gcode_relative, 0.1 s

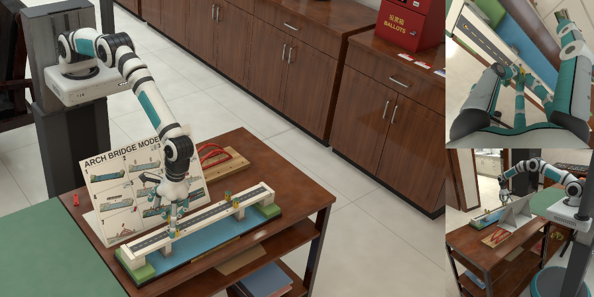R 763 -36 144, -2 -13 -99, 15 98 -13, 13, tips 0 -13 146, 89 -29 144, 8 12 146, -9 13 146, -90 -29 145. Base. Camera 1838 -692 1310, -64 51 -58, 59 80 5

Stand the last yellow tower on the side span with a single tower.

G91 G1 X0.2 Y-1.3 Z-3.5 A-0.5 B0.3 C0.0 S0.0
